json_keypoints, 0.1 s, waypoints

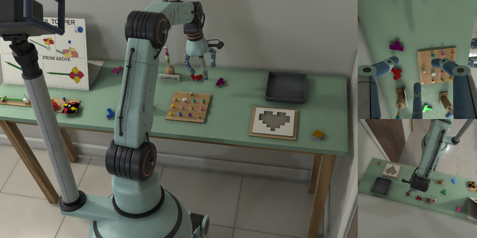R 501 -91 119, -10 -13 -99, -82 57 1, 74, tips 0 -52 146, 36 21 147, -36 21 147. Base. Camera -732 -447 1239, 63 25 -73, 24 -96 -12
{"arm": {"points": [513.6, -76.1, 237.0, 539.8, -117.8, 117.9, 462.3, -64.6, 119.3], "thumb": [0.0, -51.7, 146.5], "index": [36.1, 20.9, 146.6], "middle": [-36.2, 20.9, 146.6]}, "base": [0.0, 0.0, 0.000]}

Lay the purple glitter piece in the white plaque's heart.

{"arm": {"points": [544.2, -139.7, 200.7, 567.8, -163.9, 80.8, 520.7, -116.5, 80.6], "thumb": [0.0, -33.3, 146.5], "index": [26.1, 14.9, 146.6], "middle": [-25.0, 15.0, 146.7]}, "base": [0.2, 0.4, 0.000]}
